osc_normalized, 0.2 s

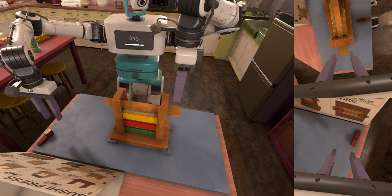R 540 -284 122, 2 0 -100, -2 -100 0, 43. L 519 206 277, 0 1 -100, -100 10 0, 43. Base. Camera 898 137 582, -74 -6 -67, -10 100 2

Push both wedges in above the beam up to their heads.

[0.092, -0.163, -0.141, 0.015, 0.021, -0.309, 0.33, -0.123, -0.069, 0.255, -0.007, -0.001, 0.154, 0.33, 0.000, 0.000, 0.000]
